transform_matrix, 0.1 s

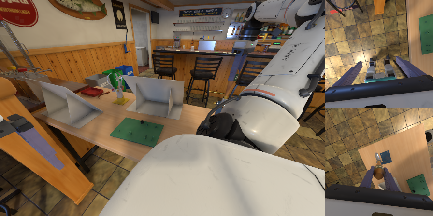R -4 -737 1205, 0 0 -100, 46 89 0, 35. L 372 -31 1157, 0 0 -100, 0 -100 0, 128. Base. Head -66 34. Camera 106 -80 1394, 34 -75 -57, -91 -41 0
right matrix: -0.888 0.460 0.003 -0.004 0.460 0.888 0.001 -0.737 -0.002 0.002 -1.000 1.205; gripper: 0.035
left matrix: 1.000 0.001 0.000 0.372 0.001 -1.000 -0.001 -0.031 0.000 0.001 -1.000 1.157; gripper: 0.128
base: 0.000 0.000 0.000
head: -1.150 0.601

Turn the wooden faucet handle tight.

right matrix: -0.878 0.480 0.003 -0.004 0.480 0.878 0.001 -0.738 -0.002 0.003 -1.000 1.205; gripper: 0.048
left matrix: 1.000 0.001 0.000 0.371 0.001 -1.000 -0.001 -0.032 0.000 0.001 -1.000 1.157
head: -1.149 0.601
